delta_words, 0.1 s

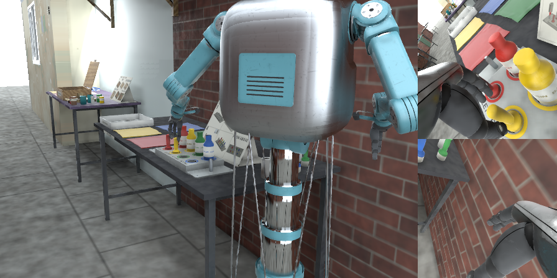R 596 352 1331, 0 100 0, 40 0 91, 96, tips 15 -12 123, 21 106 124, 4 106 125. L -164 417 1877, 0 100 0, 45 0 -89, 48, tips 15 -16 125, 22 -78 125, 4 -78 126. Base. Camera 532, 0 22 98, 100 0 0

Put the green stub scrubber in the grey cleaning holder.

L right 2 up 33 near 2 tipaway 0 close 1t500500500i500500500m500500500 B500500500
